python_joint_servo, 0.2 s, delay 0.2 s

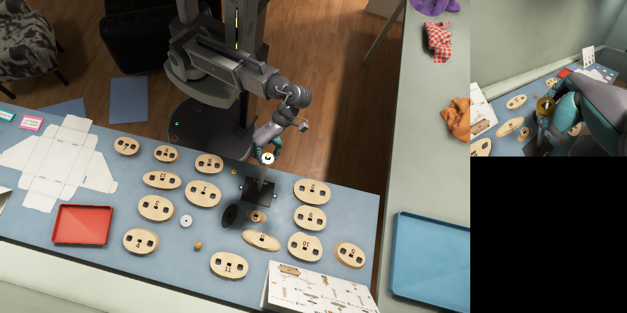R joints -76 114 96 -49 -104 113, 335 516 1201, 36 36 -86, 72 -69 1, 32, tips 14 22 122, 23 68 123, 5 68 123, -8 29 64, -17 31 57. Torso joints 627. Base. Camera 688 607 2178, -29 -18 -94, -52 85 0
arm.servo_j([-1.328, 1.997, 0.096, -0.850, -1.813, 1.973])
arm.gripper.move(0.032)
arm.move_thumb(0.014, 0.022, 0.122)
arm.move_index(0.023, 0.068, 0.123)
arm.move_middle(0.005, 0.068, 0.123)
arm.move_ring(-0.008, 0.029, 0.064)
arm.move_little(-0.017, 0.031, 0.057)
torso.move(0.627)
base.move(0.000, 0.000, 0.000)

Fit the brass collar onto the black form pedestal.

arm.servo_j([-1.330, 1.869, 0.068, -0.831, -1.723, 2.066])
arm.gripper.move(0.017)
arm.move_thumb(0.020, 0.064, 0.102)
arm.move_index(0.020, 0.044, 0.115)
arm.move_middle(0.005, 0.047, 0.113)
arm.move_little(-0.016, 0.031, 0.057)
